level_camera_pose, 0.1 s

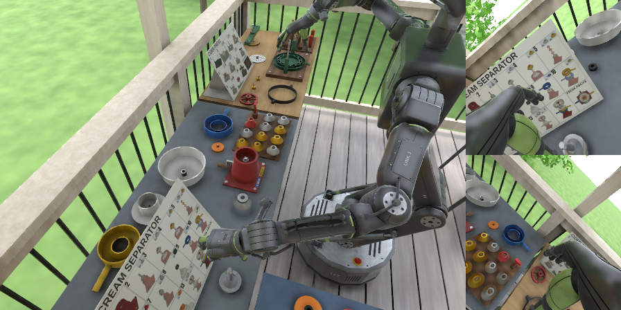R 253 573 1177, 1 100 -1, -99 1 14, 96, tips 15 -12 123, 21 106 124, 4 106 125, -13 107 122, -28 104 102. L -31 774 370, 0 100 5, 94 2 -34, 96, tips 15 12 123, 23 -106 124, 6 -106 125, -10 -41 66, -21 -39 60. Base. Camera 964, -1 72 69, 100 1 0
R563643544501600499401501514096t500500500i500500500m500500500r500500500l500500500 L492693343500600505594502466096t500500500i500500500m500500500r500500500l500500500 B500500500

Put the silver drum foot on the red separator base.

L494699337500600501595500468096
